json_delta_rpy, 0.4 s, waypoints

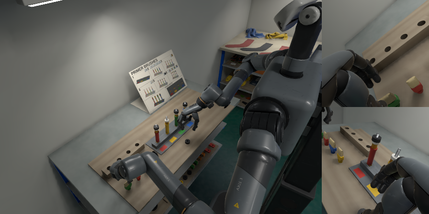R 399 33 117, -15 32 -94, 92 40 -1, 41, tips 17 18 123, 26 76 124, 6 76 124, -13 40 66. L 488 424 94, 1 -1 -100, -100 10 -1, 34, tips 17 -22 123, 26 -72 125, 6 -72 124, -13 -41 66. Camera 38 711 875, 48 -61 -63, -81 -58 -6

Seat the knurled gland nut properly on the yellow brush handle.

{"right": {"position": {"x": -1.4, "y": 8.8, "z": -52.8}, "rotation": {"roll": -18.6, "pitch": -8.8, "yaw": 11.1}, "grip": 0.47, "thumb": {"thumb_x": 0.0, "thumb_y": -2.2, "thumb_z": 0.2}, "index": {"index_x": -0.1, "index_y": 2.2, "index_z": 0.2}, "middle": {"middle_x": 0.0, "middle_y": 1.5, "middle_z": 0.2}, "ring": {"ring_x": 0.0, "ring_y": 0.1, "ring_z": 0.6}}, "left": {"position": {"x": 0.0, "y": 0.0, "z": 0.2}, "thumb": {"thumb_x": 0.0, "thumb_y": -0.6, "thumb_z": -0.1}, "index": {"index_x": 0.0, "index_y": -0.2, "index_z": -0.1}, "middle": {"middle_x": 0.0, "middle_y": 0.4, "middle_z": 0.3}, "ring": {"ring_x": -0.2, "ring_y": -0.1, "ring_z": -0.5}}}
